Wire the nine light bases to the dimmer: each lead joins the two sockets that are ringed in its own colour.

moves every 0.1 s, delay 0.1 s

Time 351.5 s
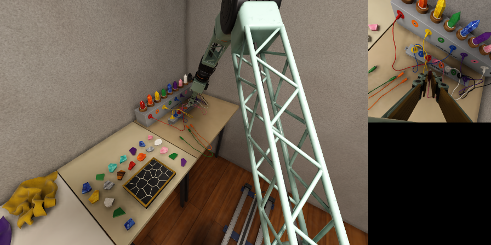C540 R510652495477593528528479593011e538506376 E498540

R525502552509508497500
R515501555510508497500
R503503558510509496500
R491503557510509496500
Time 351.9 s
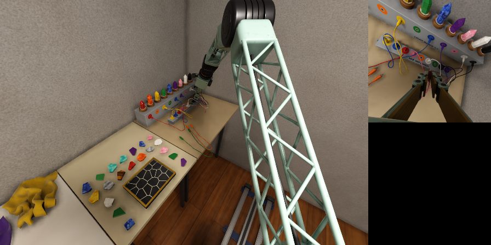C540 R522653520485590541539468586011e541517384 E498540

R481503557510509496500
R476503556511509497500
R476504553510508497500
R478506547509506498500
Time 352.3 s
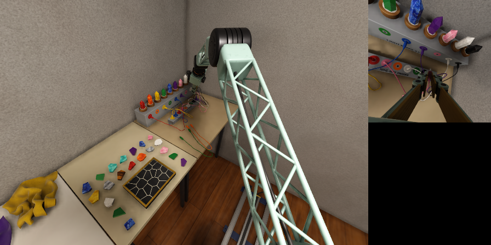C540 R518653542494587549547459579011e533536393 E498540

R483511537507503499500
R489516524506501499500
R493521513
R494527507
